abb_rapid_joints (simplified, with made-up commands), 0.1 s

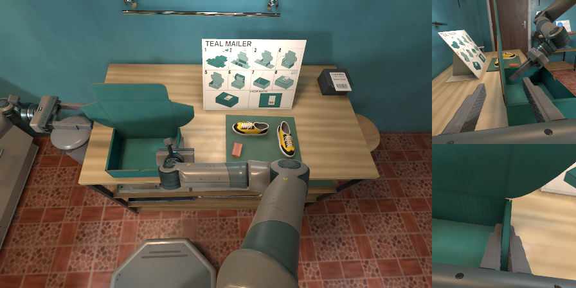R joints 50 33 -95 115 -5 -81 95, 609 -120 41, 79 0 -62, 0 -100 0, 9. L joints 40 39 -43 65 136 -76 87, 642 184 165, -1 -99 -14, -100 0 5, 68. Torso joints 763. Base. Camera 190 -222 830, 45 -5 -89, -3 -100 4
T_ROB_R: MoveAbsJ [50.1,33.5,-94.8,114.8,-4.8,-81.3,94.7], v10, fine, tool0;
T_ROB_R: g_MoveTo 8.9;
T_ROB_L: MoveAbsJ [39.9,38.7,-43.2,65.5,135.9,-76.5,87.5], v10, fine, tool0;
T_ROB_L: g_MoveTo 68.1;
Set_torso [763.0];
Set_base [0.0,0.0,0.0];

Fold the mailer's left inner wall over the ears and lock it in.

T_ROB_R: MoveAbsJ [50.1,33.6,-94.7,114.9,-4.8,-81.1,94.9], v20, fine, tool0;
T_ROB_R: g_MoveTo 0.0;
T_ROB_L: MoveAbsJ [39.6,35.8,-44.7,67.9,134.1,-71.6,89.0], v200, fine, tool0;
T_ROB_L: g_MoveTo 66.6;
